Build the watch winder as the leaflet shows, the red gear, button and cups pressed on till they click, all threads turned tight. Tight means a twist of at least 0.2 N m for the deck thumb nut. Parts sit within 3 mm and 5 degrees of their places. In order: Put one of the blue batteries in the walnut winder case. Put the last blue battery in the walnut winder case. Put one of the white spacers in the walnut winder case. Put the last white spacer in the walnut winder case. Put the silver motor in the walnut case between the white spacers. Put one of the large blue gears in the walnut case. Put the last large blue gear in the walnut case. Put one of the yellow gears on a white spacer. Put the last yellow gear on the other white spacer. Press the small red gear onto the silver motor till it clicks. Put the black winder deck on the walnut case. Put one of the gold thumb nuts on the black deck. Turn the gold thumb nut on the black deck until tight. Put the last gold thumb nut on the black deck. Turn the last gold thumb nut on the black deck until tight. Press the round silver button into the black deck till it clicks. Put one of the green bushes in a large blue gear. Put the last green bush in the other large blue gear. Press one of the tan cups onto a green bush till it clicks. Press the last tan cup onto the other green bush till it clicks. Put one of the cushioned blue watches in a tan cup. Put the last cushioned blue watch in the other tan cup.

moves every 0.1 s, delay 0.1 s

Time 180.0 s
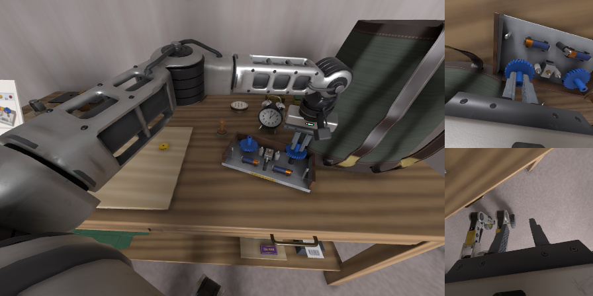C541 R600560261500600500595500470044e625517194 L559580341507598516408500539013e484523324 E527541

hold
L500505500
L500510500
L500512500
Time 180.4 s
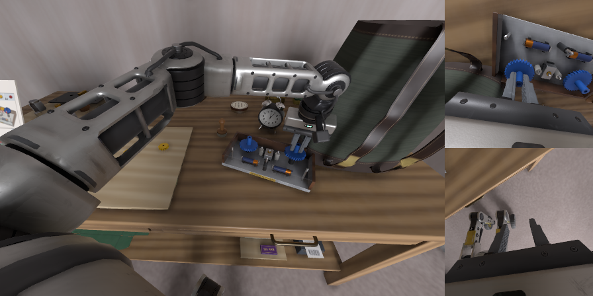C541 R600560261500600500595500470044e625517194 L559582341507598516408500539013e484523324 E527541

L500511500500500500510
L500507500
hold
hold
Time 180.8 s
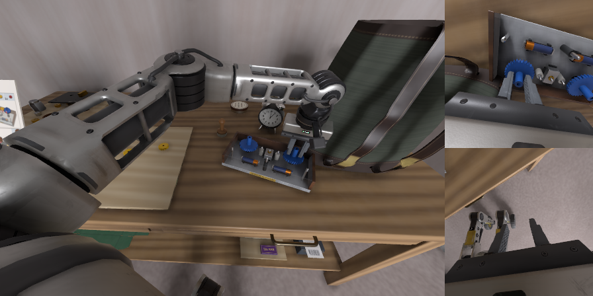C541 R600560261500600500595500470044e625517194 L559586342507598516408500539023e484525324 E527541

L500499500
L500492500
L499484500
L495477501
L488475502500501500503
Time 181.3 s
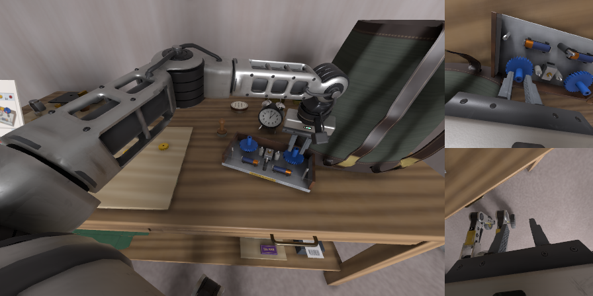C541 R600560261500600500595500470044e625517194 L559581342507598516408500539023e483524324 E527541

L472482505499504501500
L455493508498506502500e457492512
L447500510498507502500e448494511
L446501509498508502505e448499508
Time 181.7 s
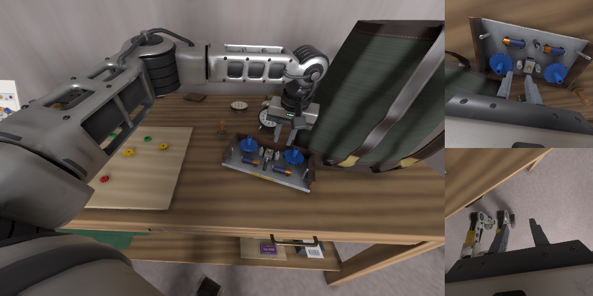C541 R600560261500600500595500470044e625517194 L544575344507599514411499545026e472519327 E527541

L447501509497508502500e450503505
L447500509497507502500e450503501
L446500509498507502500e451502497
L446500509498507502505
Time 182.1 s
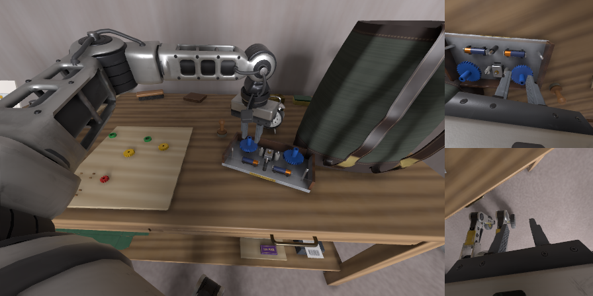C541 R600560261500600500595500470044e625517194 L521576348506599510416499555031e450520330 E527541

L446500509498507502500
L446500509498507502503
L447500510498507502500
L447500510498507502500
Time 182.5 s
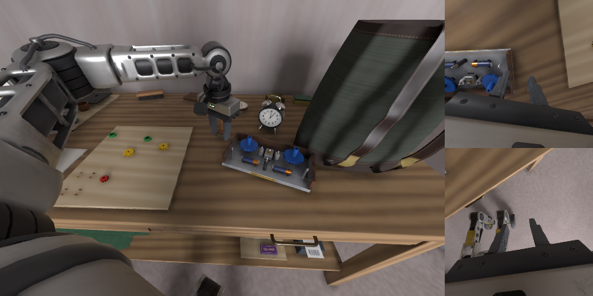C541 R600560261500600500595500470044e625517194 L498575352505600507423499564039e429521326 E527541

L447500509498507502500
L446500509498507502505
L446500510498507502500e469504480
L446500510498507502503e473502480
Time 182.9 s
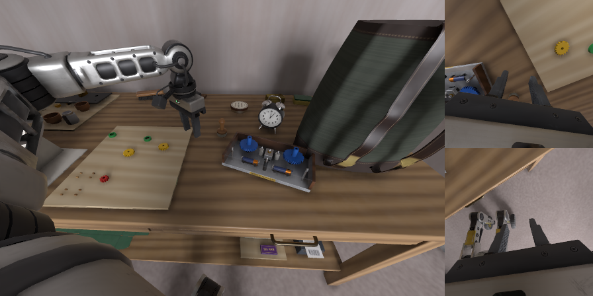C541 R600560261500600500595500470044e625517194 L475576356503600504430499572044e413525318 E527541

L447502509498508502500
L449506508497508502500
L459519507498506502500
L473531505
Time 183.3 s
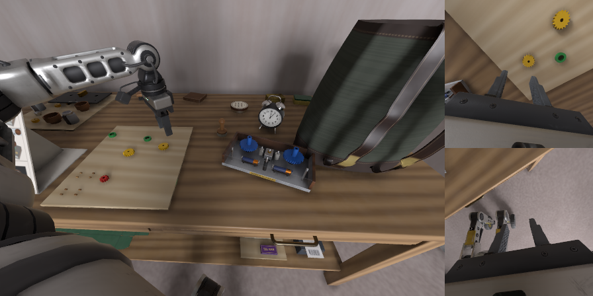C541 R600560261500600500595500470044e625517194 L453577360501600500438500579047e402527309 E527541

L487528503500501501500
L496518501
L500510500
L501505500
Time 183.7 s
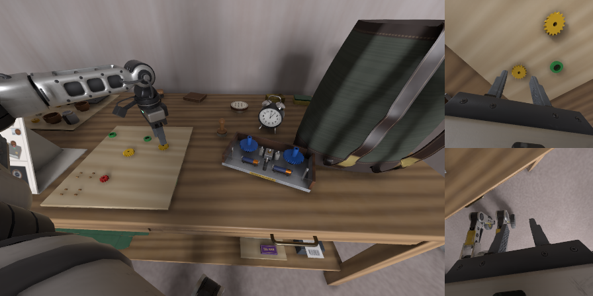C541 R600560261500600500595500470044e625517194 L447588361500600500440500580047e399530307 E527541

L501503500
hold
hold
L500500500
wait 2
L500505501
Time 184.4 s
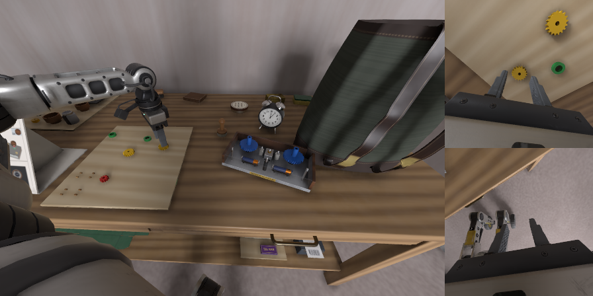C541 R600560261500600500595500470044e625517194 L448589361500600500440500580047e399530307 E527541

L500510501500500499500
L500513501
L500513501
L500511501
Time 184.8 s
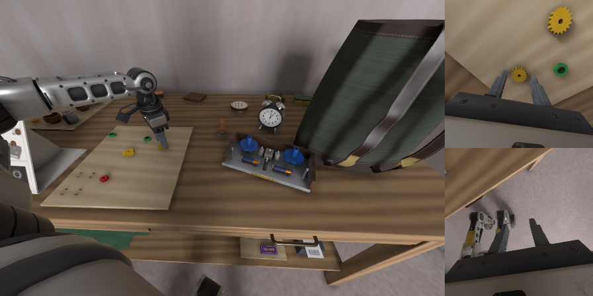C541 R600560261500600500595500470044e625517194 L448592361501600500440500580047e399531307 E527541

L500509500
L500506500
L500502500
hold
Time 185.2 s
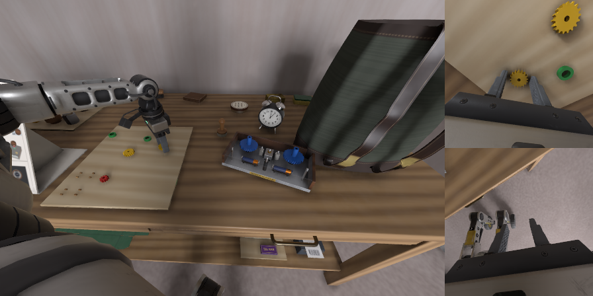C541 R600560261500600500595500470044e625517194 L448596361500600500440500580047e400531308 E527541

L500500500500501500478
hold
L500500500500500500500
hold
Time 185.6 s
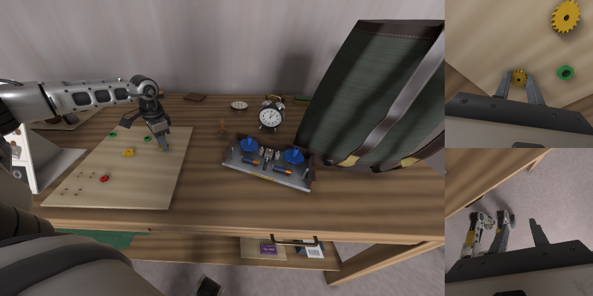C541 R600560261500600500595500470044e625517194 L448596361500600500440500580031e400531308 E527541

hold
L500500500500500500493
hold
L500500500500500500504
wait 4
L500492500
L501481500
L503466500
L507457499500501500500
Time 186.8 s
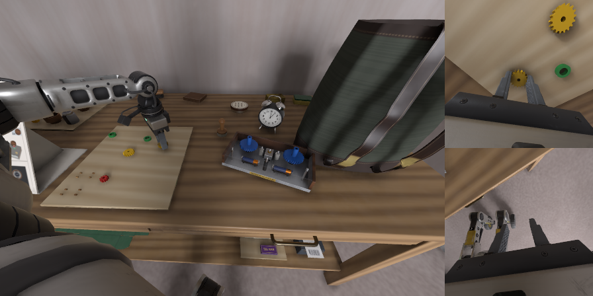C541 R600560261500600500595500470044e625517194 L448593361501600500440500580031e400531307 E527541

L521458497500505500500
L536466495500509500500e518485516
L547480494500513501500
L552492494500514500500
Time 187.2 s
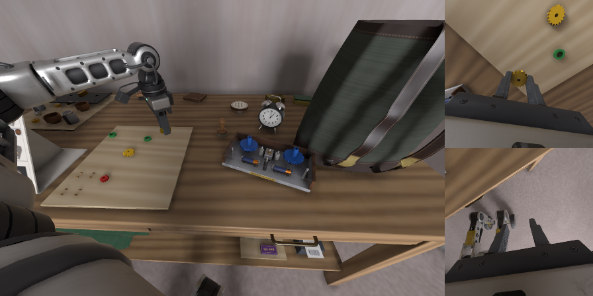C541 R600560261500600500595500470044e625517194 L456576360501600500446500584031e403527311 E527541

L555500494499514500500
L555500494500514500500
L555501493500514500500
L554500493500514499500
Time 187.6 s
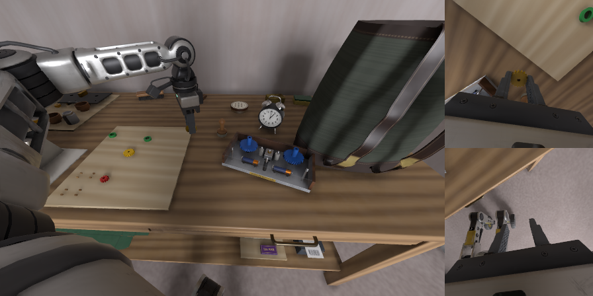C541 R600560261500600500595500470044e625517194 L479574357500600500465500594031e418523321 E527541

L554500493500514499500e541493515
L555500494500514499500
L555500494500514500500
L555501493500514500500
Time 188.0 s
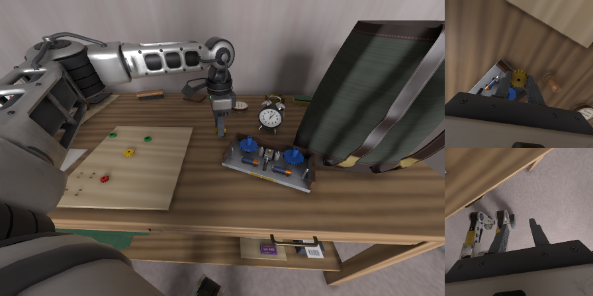C541 R600560261500600500595500470044e625517194 L503574355500600500485500599031e436521328 E527541

L554500493501514499500
L552502494501514499500
L545512495500511500500
L535522496500508500500
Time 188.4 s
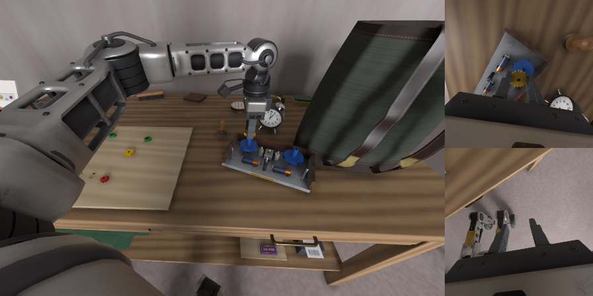C541 R600560261500600500595500470044e625517194 L526575352500600500506500600031e457521330 E527541

L519523498
L506516500500502499500
L499509500
L499505500
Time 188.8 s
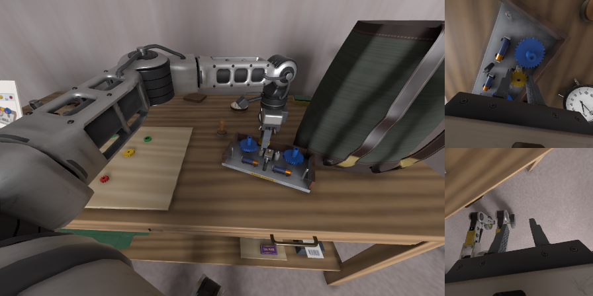C541 R600560261500600500595500470044e625517194 L536583351500600500514500599031e467526329 E527541

L500503500
L500502500
hold
hold
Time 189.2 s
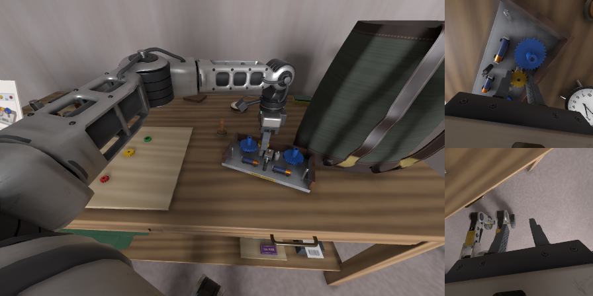C541 R600560261500600500595500470044e625517194 L536585351500600499515501599031e467526329 E527541

hold
L499503500
L498507500
L498509500
L499507500
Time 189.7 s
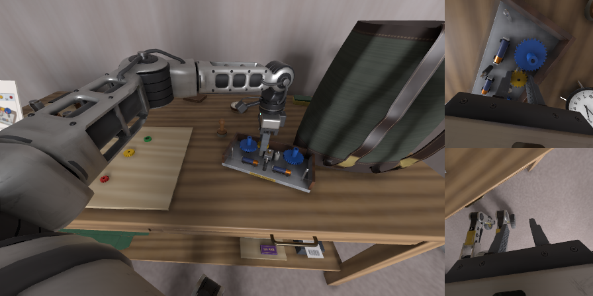C541 R600560261500600500595500470044e625517194 L535586350500600499515501599031e466527330 E527541

L500504500
hold
hold
hold
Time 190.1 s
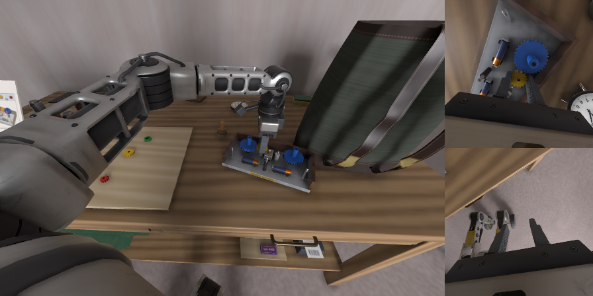C541 R600560261500600500595500470044e625517194 L535588350500600499514500599031e466528330 E527541

L500503500
L500506500500500500510
L500505500500500500509
hold
L500500500
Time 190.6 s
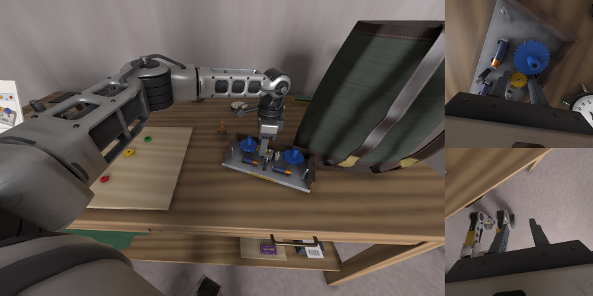C541 R600560261500600500595500470044e625517194 L535590350500600499514500599041e466529330 E527541

L500499500
L500492500
L499482500
L494472500
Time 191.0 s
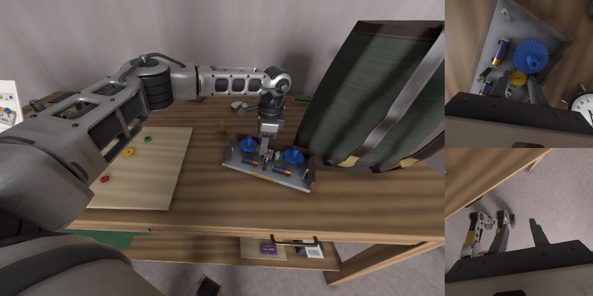C541 R600560261500600500595500470044e625517194 L535587350500600499515500599040e466528330 E527541

L485468500
L469476500500503500500e468485501
L453488501500507500503
L445497501500508500500
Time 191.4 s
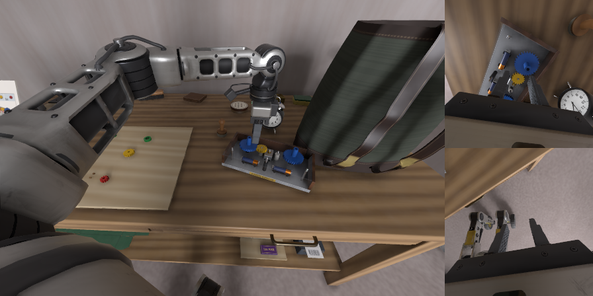C541 R600560261500600500595500470044e625517194 L525576351500600500518500598040e459522330 E527541

L445500501500508501500
L445500501500507501500
L445500501500507501500
L445500500500507500500
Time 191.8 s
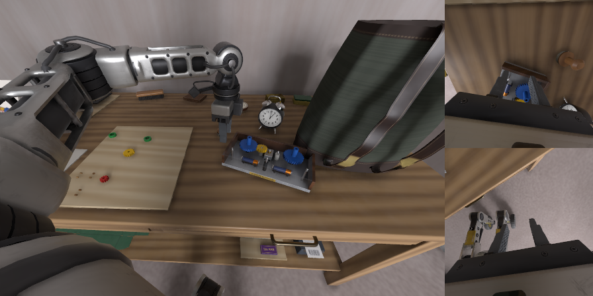C541 R600560261500600500595500470044e625517194 L502576351500600500529500596043e436522328 E527541

L445500500500507500500
L445500501499507501500
L445500501499507501503
L445499501500507500500
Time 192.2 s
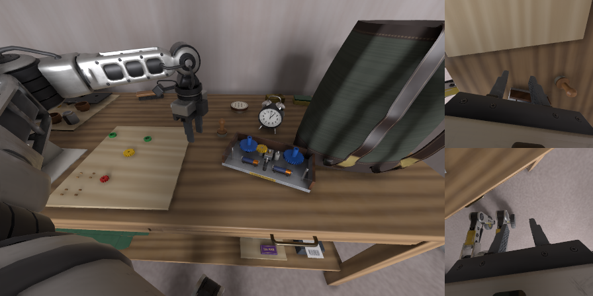C541 R600560261500600500595500470044e625517194 L478576351500600500539500592044e416525320 E527541

L445499501500507500500
L445500501500507501500
L445500501500507501500
L445500500500507501500
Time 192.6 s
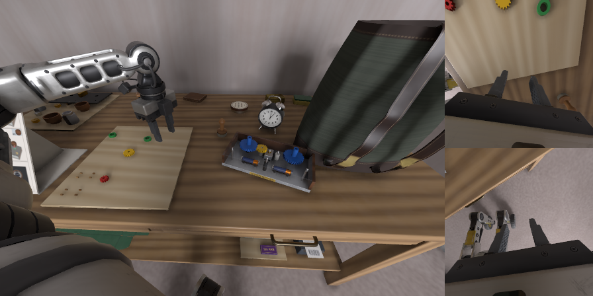C541 R600560261500600500595500470044e625517194 L454576351500600500548500588046e400529307 E527541

L445500500500507500503
L445502501500507500500
L447505501500507501500
L458517501500506501500
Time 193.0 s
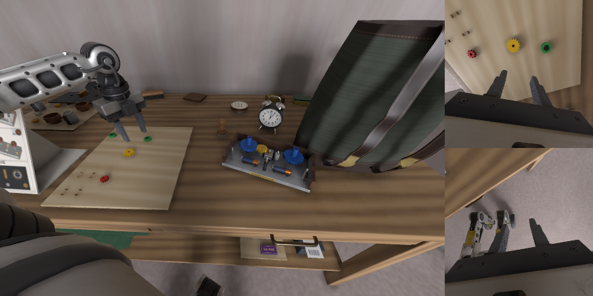C541 R600560261500600500595500470044e625517194 L430576352500600501557499582049e390532294 E527541

L471529501500504500500
L484528500
L495518500
L500510500
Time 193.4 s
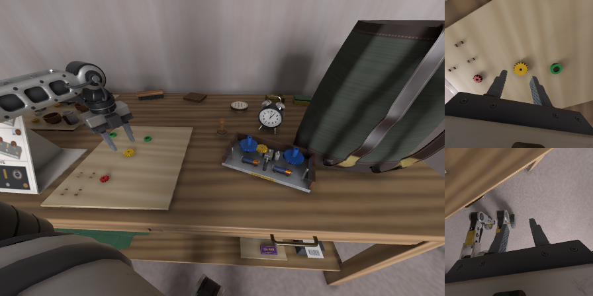C541 R600560261500600500595500470044e625517194 L419586352500600500561500579049e386533287 E527541

L501506500
L500503500
L500502500
hold
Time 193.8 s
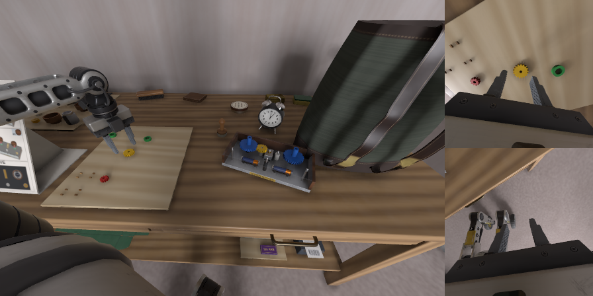C541 R600560261500600500595500470044e625517194 L419589352500600501561499579049e386533287 E527541

hold
hold
L500504502
L500509504500501500500
L500513504
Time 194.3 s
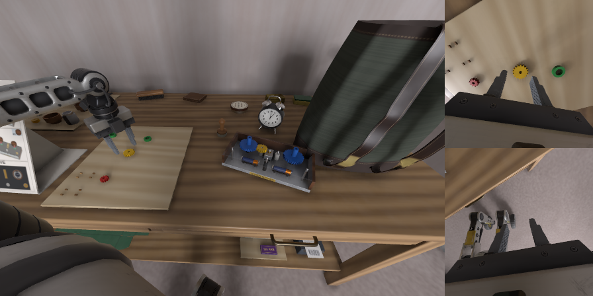C541 R600560261500600500595500470044e625517194 L419590352500600500561500579049e386533287 E527541

L500513502
L500512501
L500510501
hold
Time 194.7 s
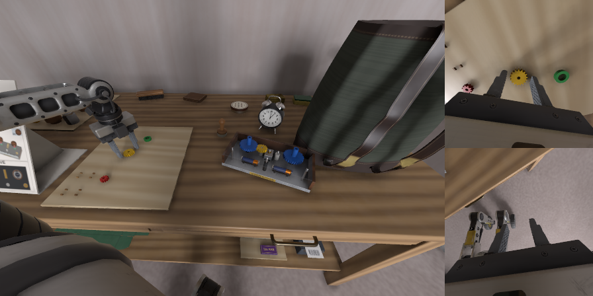C541 R600560261500600500595500470044e625517194 L419596353500600500562500579049e387533289 E527541

hold
L500500500
L500500500500500500477
hold
hold
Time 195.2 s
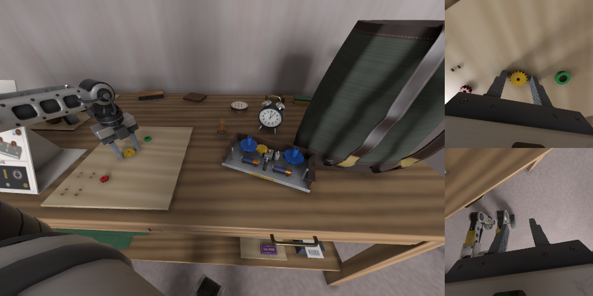C541 R600560261500600500595500470044e625517194 L419596353500600500562500579047e387533289 E527541

hold
hold
L500500500500500500494
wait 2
L500491500
L501481500
L503466499
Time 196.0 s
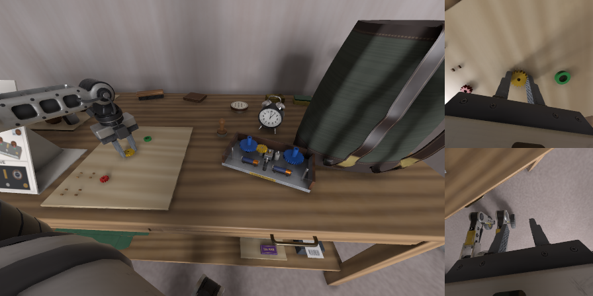C541 R600560261500600500595500470044e625517194 L419595353500600500562500579030e387533289 E527541

L508455499
L523457499
L539468498
L550483497
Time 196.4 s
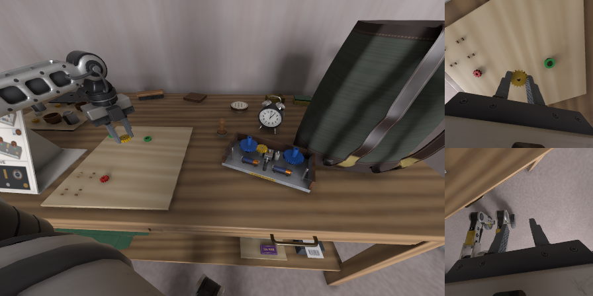C541 R600560261500600500595500470044e625517194 L424579353500600501562499579030e388533291 E527541

L555493496
L557499496
L557501497e525493529
L556501497
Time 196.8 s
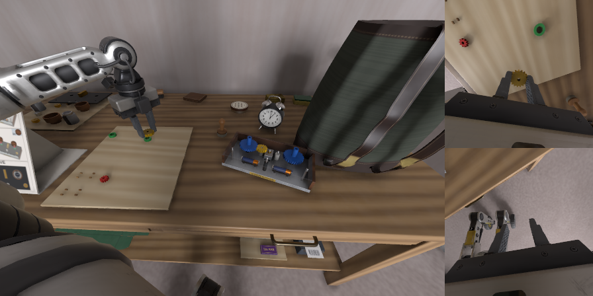C541 R600560261500600500595500470044e625517194 L447574351500600500562500579030e395531302 E527541

L556500497
L556501496
L556500496
L556500497
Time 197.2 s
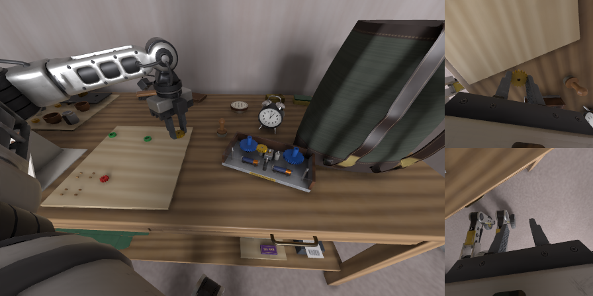C541 R600560261500600500595500470044e625517194 L471574350500600500562500579030e409528315 E527541

L557500497e545494524
L557500497e545493520
L556500496
L555501496
